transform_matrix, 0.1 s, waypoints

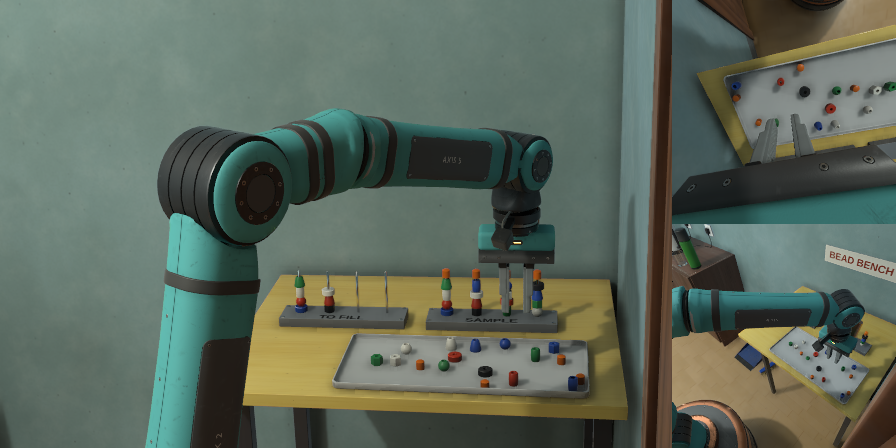R 481 -538 121, 1 1 -100, 29 96 1, 21. Camera -1025 -99 757, 95 -11 -30, -13 -99 -5
matrix: -0.956 0.294 0.009 0.481 0.294 0.956 0.006 -0.538 -0.007 0.009 -1.000 0.121; gripper: 0.021

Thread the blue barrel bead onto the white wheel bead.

matrix: -0.962 0.273 0.002 0.417 0.273 0.962 0.001 -0.594 -0.001 0.002 -1.000 0.067
